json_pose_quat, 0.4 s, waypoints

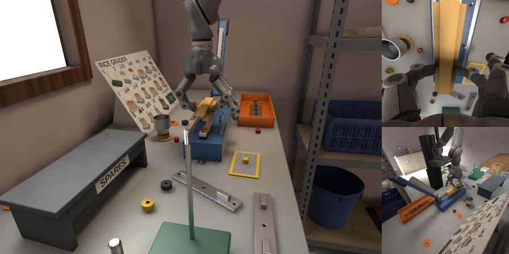R 525 -293 118, 0 0 -100, -99 13 0, 43, tips 0 -34 158, 30 100 174, 0 33 161, -30 100 174. Base. Camera 482 397 356, 11 -91 -39, -99 -11 -4
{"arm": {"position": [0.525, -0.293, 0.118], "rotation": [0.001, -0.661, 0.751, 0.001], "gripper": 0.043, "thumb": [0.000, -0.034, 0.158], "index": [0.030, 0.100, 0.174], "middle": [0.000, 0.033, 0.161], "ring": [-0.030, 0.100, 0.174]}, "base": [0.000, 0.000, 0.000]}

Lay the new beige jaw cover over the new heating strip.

{"arm": {"position": [0.507, -0.317, 0.097], "rotation": [-0.001, -0.661, 0.751, 0.000], "gripper": 0.028, "thumb": [0.000, -0.030, 0.157], "middle": [0.000, 0.027, 0.159]}}
